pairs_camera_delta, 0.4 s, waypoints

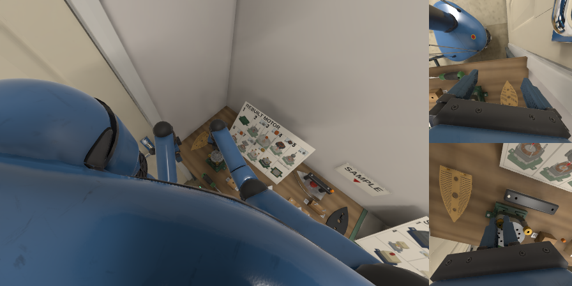R 16 29 882, 1 45 89, 96 26 -14, 16. L -208 49 813, 0 45 89, -47 -79 40, 94. Base. Camera 903, 0 -46 -89

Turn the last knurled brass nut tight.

R: position x=+0 y=+0 z=-1 rotation rx=-0.1 ry=+25.0 rz=+49.6 grip=-6 | L: position x=+0 y=+0 z=+0 | base forward=+0 left=+0 turn_left=+0.0
